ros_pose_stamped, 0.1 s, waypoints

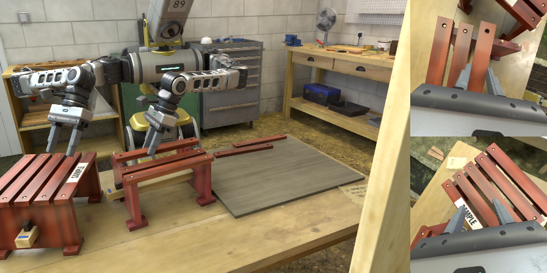R 456 -426 227, 40 -41 -82, -71 -71 0, 60. L 466 -186 190, 5 -44 -89, -99 -11 0, 33. Base. Camera 1318 -362 580, -85 36 -38, 39 92 -2
right_pose: {position: {x: 0.4555, y: -0.4256, z: 0.2266}, orientation: {x: 0.881, y: -0.366, z: 0.278, w: 0.115}}
right_gripper: {position: 0.0597}
left_pose: {position: {x: 0.4661, y: -0.1864, z: 0.1897}, orientation: {x: 0.725, y: -0.649, z: 0.171, w: 0.153}}
left_gripper: {position: 0.0330}
base: {forward: 0.0000, left: 0.0000, turn_left: 0.000}

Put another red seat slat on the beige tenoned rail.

right_pose: {position: {x: 0.4553, y: -0.4260, z: 0.2254}, orientation: {x: 0.881, y: -0.366, z: 0.278, w: 0.115}}
left_pose: {position: {x: 0.4668, y: -0.1847, z: 0.1717}, orientation: {x: 0.723, y: -0.653, z: 0.168, w: 0.151}}
left_gripper: {position: 0.0000}
base: {forward: 0.0002, left: 0.0000, turn_left: 0.000}
